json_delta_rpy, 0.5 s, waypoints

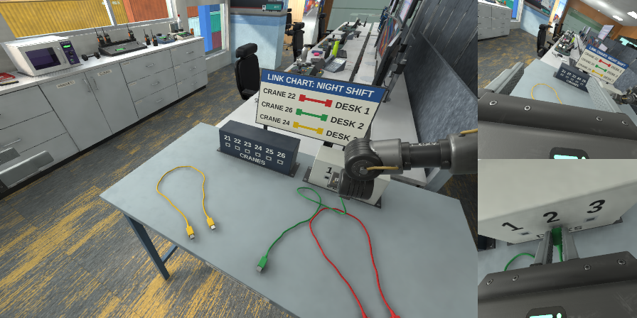R 589 -424 922, 59 -41 -70, -57 -82 0, 17. L 465 363 1212, 89 -44 -7, -42 -89 19, 110. Base. Camera 133 -7 1454, 76 -7 -64, -10 -100 0

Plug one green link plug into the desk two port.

{"right": {"position": {"x": 4.4, "y": -3.1, "z": -0.2}, "rotation": {"roll": -0.2, "pitch": -0.5, "yaw": 0.0}, "grip": 0.00}, "left": {"position": {"x": 1.8, "y": -0.5, "z": -0.5}, "rotation": {"roll": 0.1, "pitch": 0.1, "yaw": 0.0}}}
